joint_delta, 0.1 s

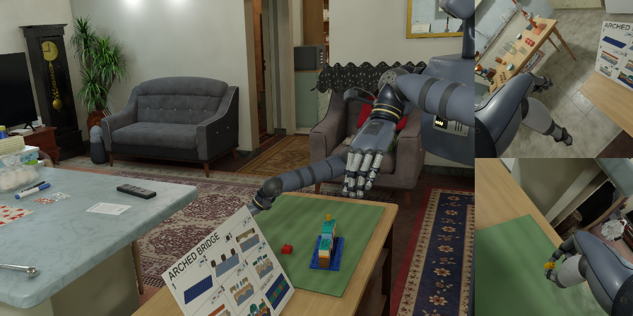R joints 17 30 -11 69 10 -46 34, 606 -442 55, 6 -3 -100, 90 -43 7, 4, tips 15 32 124, 16 56 125, 7 44 65, -9 41 58, -21 41 53. L joints 95 41 -81 118 61 -105 96, 532 161 445, 0 0 -100, -91 -42 0, 96, tips 15 12 123, 21 -106 124, 4 -106 125, -13 -107 122, -28 -104 102. Torso joints 779. Base. Camera 1082 935 792, -31 -90 -29, -94 35 -6

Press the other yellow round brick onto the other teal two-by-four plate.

R413532491666526445504496t502519493i503483493m500500499r499501498l500500499 L501500500500500500500500 B500500500
